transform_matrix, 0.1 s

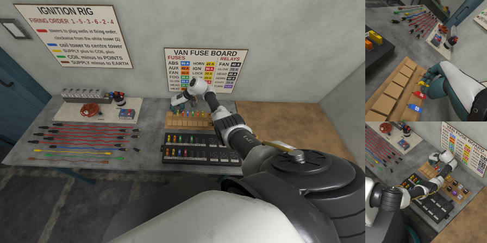R 559 -236 44, 0 0 -100, 46 89 0, 5, tips 15 37 124, 23 57 125, 6 57 125, -10 41 65, -21 39 59. Base. Head -25 55. Camera 58 -35 720, 52 -24 -82, -42 -91 0
matrix: -0.888 0.461 -0.003 0.559 0.461 0.888 0.000 -0.236 0.003 -0.001 -1.000 0.044; gripper: 0.005; thumb: 0.015 0.037 0.124; index: 0.023 0.057 0.125; middle: 0.006 0.057 0.125; ring: -0.010 0.041 0.065; little: -0.021 0.039 0.059
base: 0.000 0.000 0.000
head: -0.437 0.961

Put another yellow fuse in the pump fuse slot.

matrix: -0.888 0.461 -0.003 0.559 0.461 0.888 0.000 -0.236 0.003 -0.001 -1.000 0.045; gripper: 0.000; thumb: 0.017 0.055 0.117; index: 0.022 0.049 0.122; middle: 0.006 0.048 0.121; ring: -0.010 0.041 0.063; little: -0.021 0.039 0.056
